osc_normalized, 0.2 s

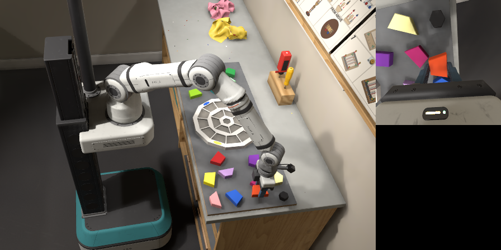R 541 -402 74, 0 0 -100, -13 -99 0, 44. Base. Camera 26 -1119 1311, 18 65 -74, 98 -21 6

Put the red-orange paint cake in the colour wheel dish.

[0.068, 0.299, 0.050, -0.002, -0.003, 0.259, 0.38, 0.000, 0.000, 0.000]
